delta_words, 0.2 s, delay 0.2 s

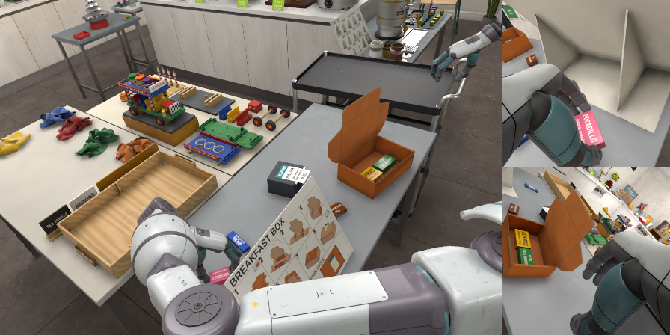R 672 653 1212, -19 97 13, -98 -19 -2, 62, tips 21 17 153, 30 99 154, 6 99 154. L -190 869 573, 8 96 -27, -96 0 -29, 57, tips 21 -19 153, 30 -96 155, 6 -97 154. Base. Camera 959, -7 64 77, 99 11 0

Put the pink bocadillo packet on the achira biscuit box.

R right 0 tipaway 0 close 1t500500500i500500500m500500500 L right 4 up 25 away 6 tipaway 0 close 15t500491499i500506499m500504499 B500500500
